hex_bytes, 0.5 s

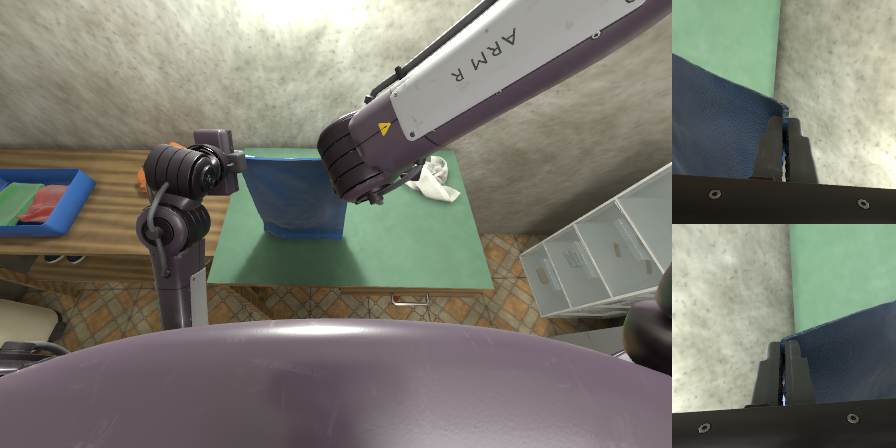R 39 398 392, 0 63 78, 0 78 -63, 2. L -212 398 394, 1 63 77, 1 -77 63, 3. Base. Head 0 60. Camera 779, 0 87 50, 100 0 0

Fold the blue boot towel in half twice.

8017B39D57CB808805FFF8048489DB81C7FD7F9FFF800800800800800
